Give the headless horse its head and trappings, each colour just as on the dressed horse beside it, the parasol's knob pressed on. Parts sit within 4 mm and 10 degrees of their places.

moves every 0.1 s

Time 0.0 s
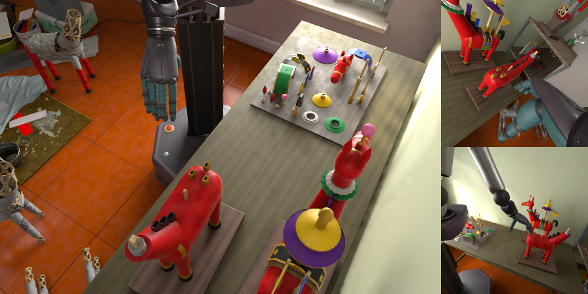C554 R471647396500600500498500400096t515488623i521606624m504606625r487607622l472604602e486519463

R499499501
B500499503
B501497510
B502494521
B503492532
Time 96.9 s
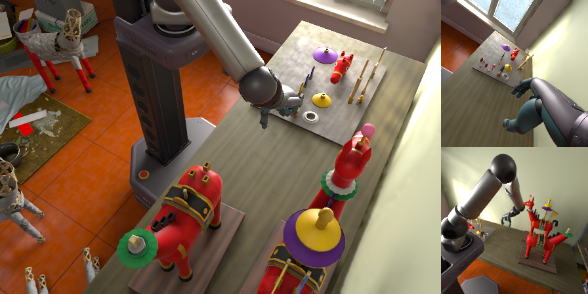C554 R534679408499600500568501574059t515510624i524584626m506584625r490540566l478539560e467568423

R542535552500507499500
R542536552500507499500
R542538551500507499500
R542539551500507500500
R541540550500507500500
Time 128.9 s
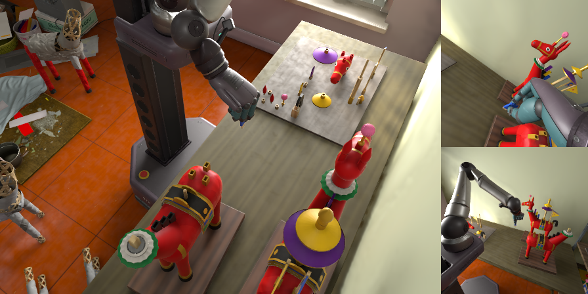C554 R512659392505600497584494446000t516538624i516553626m506545564r490542557l478541551e531575467

R460479441e479502437
R460480440499499500500e477505438
R460481440e474508440
R460482440e472511441
R460484440e469513443
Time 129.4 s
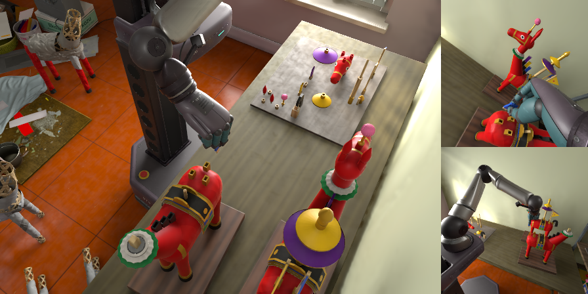C554 R495651365505600497585494447000t516538624i516553626m506545564r490542557l478541551e521577442

R461487440e466516444
R461490440e462519444
R461496440499499500500e460522446
R461503442e457526448
R466512450e461527455
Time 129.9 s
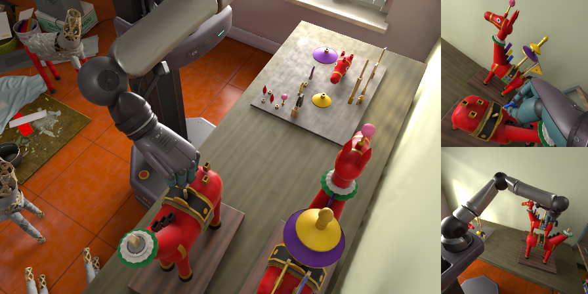C554 R480647341505600497585494448000t516538624i516553626m506545564r490542557l478541551e507585421

R475521464e471525466
R485521479e483519478
R493515490
R497507497500500500500
hold
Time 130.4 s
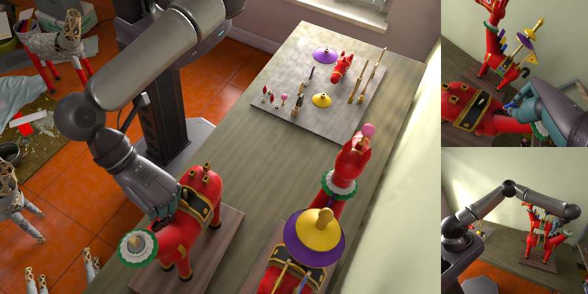C554 R473654331505600496585494448000t516538624i516553626m506545564r490542557l478541551e499592411

hold
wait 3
R500499502
R501499503
hold
hold
